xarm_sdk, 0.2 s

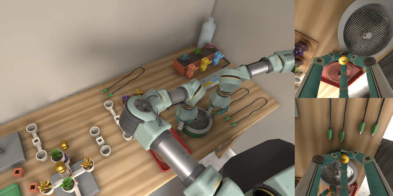R 465 -81 73, 0 0 -100, -97 24 0, 18, tips 0 -16 146, 15 8 146, -15 9 147. L 466 88 73, 0 0 -100, -30 -95 0, 19, tips 0 17 146, 16 -9 146, -14 -9 146. Base. Camera 94 461 918, 54 -27 -80, -41 -91 3
right.set_servo_cartesian([464.8, -81.1, 72.8, -179.9, 0.0, -104.0])
right.set_gripper_position(110)
right.move_thumb(0.0, -16.4, 146.1)
right.move_index(15.2, 8.1, 146.4)
right.move_middle(-15.3, 9.4, 146.5)
left.set_servo_cartesian([465.9, 88.2, 73.2, 179.9, -0.1, -17.5])
left.set_gripper_position(113)
left.move_thumb(0.0, 17.3, 146.4)
left.move_index(15.8, -9.5, 146.2)
left.move_middle(-14.2, -8.5, 146.3)
base.move(0.0, 0.0, 0.0)

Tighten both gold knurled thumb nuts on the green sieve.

right.set_servo_cartesian([465.0, -80.6, 71.6, -179.9, 0.0, -136.0])
right.set_gripper_position(23)
right.move_thumb(0.0, -1.4, 139.1)
right.move_index(-6.8, 0.1, 134.4)
right.move_middle(3.7, -4.6, 133.5)
left.set_servo_cartesian([466.2, 88.6, 72.0, 179.9, 0.0, -50.5])
left.set_gripper_position(23)
left.move_thumb(0.0, 0.3, 138.4)
left.move_index(-2.9, 4.4, 134.4)
left.move_middle(3.9, 4.1, 134.4)
base.move(0.0, 0.1, 0.0)
